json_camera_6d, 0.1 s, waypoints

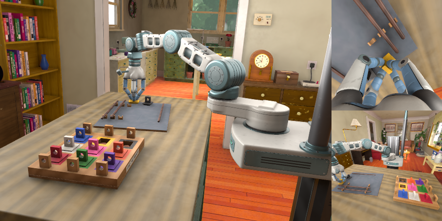R -162 -72 1426, -4 95 29, -3 -30 95, 25, tips 0 -22 157, 12 0 158, 0 22 157, -10 0 158. Base. Camera 396, 4 -96 -29
{"arm": {"position": [-0.162, -0.072, 1.426], "rotation": [-0.999, -0.033, -0.043, -0.032, -0.296, 0.955], "gripper": 0.025, "thumb": [0.000, -0.022, 0.157], "index": [0.012, 0.000, 0.158], "middle": [0.000, 0.022, 0.157], "ring": [-0.010, 0.000, 0.158]}, "base": [0.000, 0.000, 0.000]}

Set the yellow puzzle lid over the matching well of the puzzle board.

{"arm": {"position": [-0.162, -0.073, 1.426], "rotation": [-0.999, -0.035, -0.038, -0.026, -0.296, 0.955], "gripper": 0.008, "thumb": [0.000, -0.010, 0.152], "index": [-0.007, 0.000, 0.147], "middle": [0.000, 0.004, 0.148], "ring": [0.009, 0.000, 0.146]}, "base": [0.001, 0.000, 0.000]}
